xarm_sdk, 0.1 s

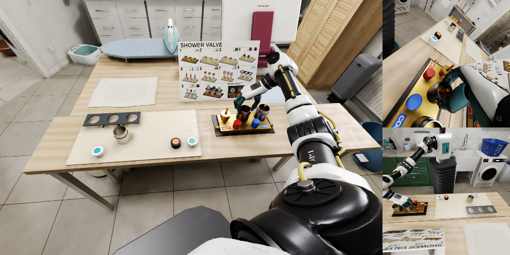R 437 -542 91, 0 0 -100, 46 89 0, 45, tips 15 16 124, 24 76 125, 6 76 125, -10 42 56, -22 42 51. Base. Camera 80 -43 630, 54 -32 -78, -48 -88 2
arm.set_servo_cartesian([437.0, -541.7, 91.0, -179.9, 0.3, 152.6])
arm.set_gripper_position(394)
arm.move_thumb(15.1, 16.4, 124.5)
arm.move_index(24.4, 75.9, 125.4)
arm.move_middle(5.5, 75.9, 125.1)
arm.move_ring(-9.9, 42.5, 55.8)
arm.move_little(-22.0, 41.6, 50.7)
base.move(0.0, 0.0, 0.0)

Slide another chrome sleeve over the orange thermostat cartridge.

arm.set_servo_cartesian([436.7, -541.5, 90.7, -179.8, 0.2, 152.6])
arm.set_gripper_position(406)
arm.move_thumb(15.1, 14.4, 124.5)
arm.move_index(24.4, 77.9, 125.4)
arm.move_middle(5.5, 77.9, 125.1)
arm.move_ring(-10.0, 42.6, 55.6)
arm.move_little(-21.3, 40.8, 51.4)
